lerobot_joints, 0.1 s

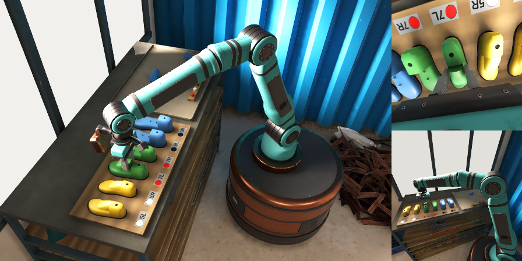R joints -51 21 85 0 74 47, 563 615 67, -1 0 -100, -6 100 0, 35. Camera 61 1299 1025, 24 -68 -70, -94 -34 1
{"j1.pos": -50.7, "j2.pos": 20.6, "j3.pos": 85.2, "j4.pos": 0.3, "j5.pos": 74.2, "j6.pos": 47.1, "grip.pos": 32}

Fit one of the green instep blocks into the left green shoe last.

{"j1.pos": -50.9, "j2.pos": 20.4, "j3.pos": 85.6, "j4.pos": 0.3, "j5.pos": 74.0, "j6.pos": 47.2, "grip.pos": 19}
